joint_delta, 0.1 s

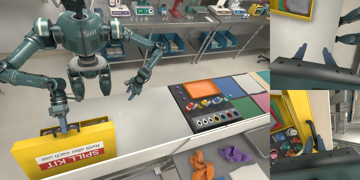R joints 82 33 -77 96 40 -74 -27, 636 -126 319, 77 2 -64, 64 2 77, 16. L joints 63 65 -67 111 94 -80 -49, 412 242 199, -2 -34 -94, -100 2 1, 56. Torso joints 489. Base. Camera 944 36 961, -58 26 -77, 27 96 13

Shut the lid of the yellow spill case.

R497505499514497495506499 B500500500
